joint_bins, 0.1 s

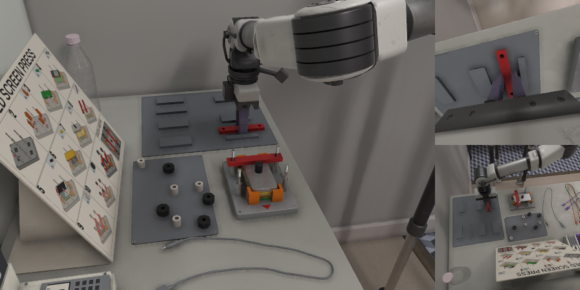R joints -43 90 109 118 99 74 89, 640 -102 765, 0 0 -100, -26 97 0, 17. Torso joints 624. Base. Camera 619 706 1268, 8 -82 -57, -100 -10 0

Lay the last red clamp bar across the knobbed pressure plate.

128 129 126 129 126 129 128 24 128 128 128 128
